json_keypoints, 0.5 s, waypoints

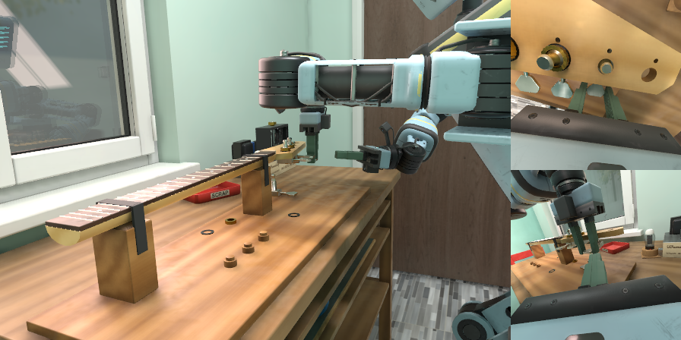R 461 -54 104, 71 69 12, 70 -72 1, 0. L 506 20 106, 2 0 -100, 29 -96 0, 31. Base. Camera 8 975 286, 57 -80 -19, -82 -58 -5
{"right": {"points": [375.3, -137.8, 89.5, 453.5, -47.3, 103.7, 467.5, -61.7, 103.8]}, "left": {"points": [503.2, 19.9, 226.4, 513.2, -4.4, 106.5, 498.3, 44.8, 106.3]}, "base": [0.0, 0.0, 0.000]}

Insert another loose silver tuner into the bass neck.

{"right": {"points": [377.2, -136.5, 89.5, 455.4, -46.1, 103.6, 469.4, -60.4, 103.8]}, "left": {"points": [502.9, 20.1, 235.8, 508.2, 10.2, 115.9, 502.5, 29.3, 115.8]}}
